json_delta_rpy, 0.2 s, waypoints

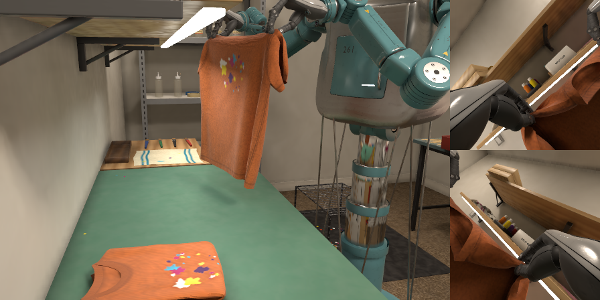R 473 -282 487, 69 13 -71, 70 13 70, 0, tips 16 36 125, 22 51 126, 4 51 125. L 483 2 487, 68 -21 -71, -68 20 -71, 0, tips 16 -37 125, 21 -52 126, 5 -49 125. Base. Camera 1118 724 414, -55 -80 -24, -83 56 0

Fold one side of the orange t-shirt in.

{"right": {"position": {"x": -0.1, "y": -0.1, "z": -0.1}, "thumb": {"thumb_x": 2.6, "thumb_y": 32.9, "thumb_z": -15.0}, "index": {"index_x": -4.1, "index_y": -20.9, "index_z": -10.1}, "middle": {"middle_x": 1.6, "middle_y": -9.7, "middle_z": -4.7}}, "left": {"position": {"x": -0.1, "y": 0.1, "z": 0.0}, "thumb": {"thumb_x": 2.9, "thumb_y": -31.4, "thumb_z": -14.6}, "index": {"index_x": -1.4, "index_y": 21.0, "index_z": -10.3}, "middle": {"middle_x": 0.0, "middle_y": 10.3, "middle_z": -5.8}}, "base": {"forward": 0.1, "left": 0.0, "turn_left": 0.0}}
